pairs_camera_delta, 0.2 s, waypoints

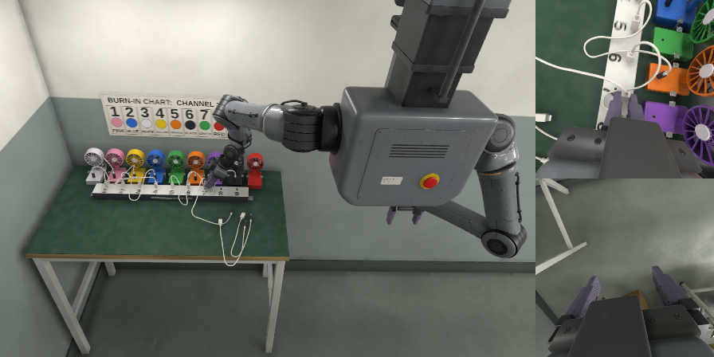R 521 161 1452, -7 77 63, 100 1 9, 94. L -256 21 1629, -58 63 51, -2 -64 77, 15. Base. Camera 1133, 7 -77 -63

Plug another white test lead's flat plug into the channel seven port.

R: position x=+0 y=+0 z=+0 | L: position x=-2 y=-1 z=+0 grip=-15
